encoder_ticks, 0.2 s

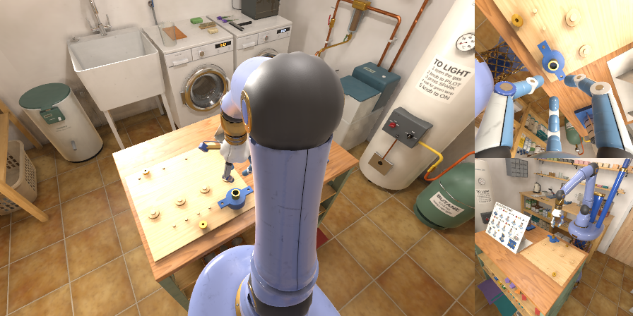R joints 12 10 -4 123 1 48 41, 404 -96 178, 0 0 -100, 54 -84 0, 39, tips 0 -27 147, 24 14 147, -24 14 146. Torso joints 593. Base. Head -29 49. Camera 9 114 755, 58 -32 -75, -48 -88 0
2185,2157,2001,3443,2063,2591,2509,39,0,-27,147,24,14,147,-24,14,146,593,0,0,2048,1723,2602

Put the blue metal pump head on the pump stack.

2187,2216,2002,3477,2073,2496,2501,38,0,-27,147,24,14,147,-24,14,146,593,0,0,2048,1723,2602
